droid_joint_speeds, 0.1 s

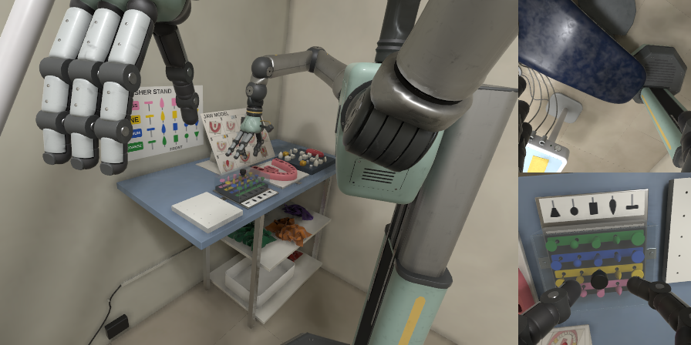R joints 123 61 -120 127 -77 12 90, 424 -287 179, 2 5 -100, 43 90 6, 39, tips 0 -30 145, 23 102 129, 0 27 146, -23 99 132. L joints 16 147 -3 112 -84 57 -165, 319 460 457, 0 0 -100, 0 -100 0, 126, tips 0 76 145, 23 -74 147, 0 -74 147, -23 -74 147. Torso joints 773. Base. Camera 164 676 520, 21 -90 -39, -97 -25 7

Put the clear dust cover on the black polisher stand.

[0.23, 0.00, 0.06, 0.20, -0.08, 0.21, 0.20, 0.70, 0.000, 0.000, 0.000, 0.000, 0.000, 0.000, 0.000, 0.000, 0.000, 0.000, 0.000, 0.000, 0.00, -0.01, 0.01, 0.02, 0.01, -0.01, 0.03, 0.00, 0.000, 0.000, 0.000, 0.000, 0.000, 0.000, 0.000, 0.000, 0.000, 0.000, 0.000, 0.000, 0.006, 0.000, 0.000, 0.00]
